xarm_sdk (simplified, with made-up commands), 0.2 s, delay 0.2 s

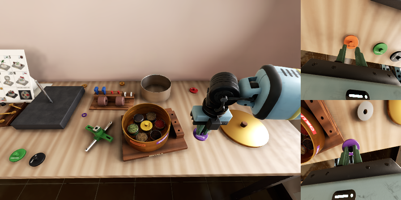R 435 -196 129, 1 0 -100, 0 -100 0, 14. L 398 689 62, 0 1 -100, 0 -100 -1, 27. Base. Head 0 44. Camera 167 0 554, 72 0 -69, 0 -100 0
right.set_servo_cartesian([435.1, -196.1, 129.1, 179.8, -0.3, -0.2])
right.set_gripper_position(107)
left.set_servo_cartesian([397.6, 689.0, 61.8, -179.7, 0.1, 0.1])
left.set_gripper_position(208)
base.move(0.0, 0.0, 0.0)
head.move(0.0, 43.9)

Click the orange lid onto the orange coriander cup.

right.set_servo_cartesian([450.1, -97.5, 143.3, 179.8, -0.2, 0.3])
right.set_gripper_position(54)
left.set_servo_cartesian([397.5, 689.3, 61.6, -179.7, 0.1, 0.1])
